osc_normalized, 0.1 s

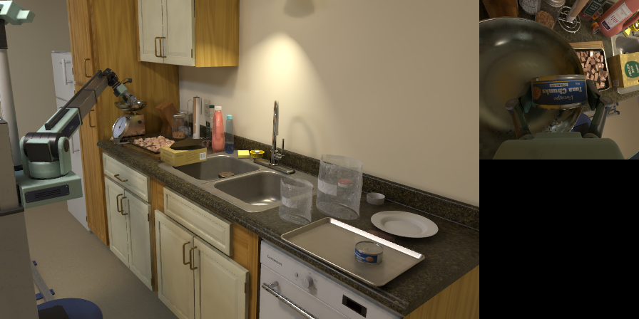R 738 647 1168, 54 -36 -77, -7 -92 38, 83. Base. Camera -355 -1878 1568, 59 76 -28, 79 -61 1

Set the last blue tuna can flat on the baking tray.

[-0.012, -0.068, 0.113, 0.080, 0.008, -0.057, -0.54, 0.000, 0.000, 0.000]
